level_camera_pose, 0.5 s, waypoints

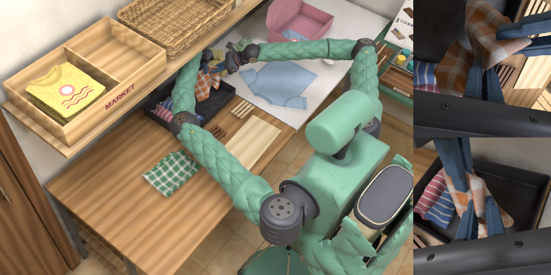R 91 1469 1535, -82 58 5, 6 0 100, 12. L 43 1463 1517, 21 97 -15, 77 -26 -59, 4. Base. Camera 2474, 3 80 61, 100 -4 0
R523867634418558505506500600012 L511866629521597485577474441004 B500500500

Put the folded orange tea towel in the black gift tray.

R523867634418557505507500600006 L511866629521597485577474441006
